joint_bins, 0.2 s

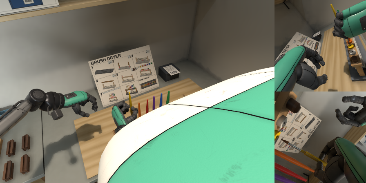R joints 31 12 -65 107 -57 -93 -14, 483 -65 274, 53 -85 -3, 85 53 4, 0, tips 18 35 106, 19 55 108, 6 45 62, -10 43 56, -22 42 51. L joints 92 45 -99 80 136 -46 -55, 554 98 250, 2 -27 -96, -35 90 -26, 22, tips 15 -28 124, 24 -65 125, 7 -65 125, -10 -40 66, -21 -39 60. Torso joints 362. Base. Camera 41 96 763, 69 -30 -66, -43 -90 -5

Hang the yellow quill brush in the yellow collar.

127 128 127 126 127 129 131 1 128 128 128 128 128 128 128 128 128 128 128 128 128 128 128 128 128 128 128 128 128 128 61 128 128 128 128 128 128 128 128 128 128 128 128 128 128 128 128 128 128 128
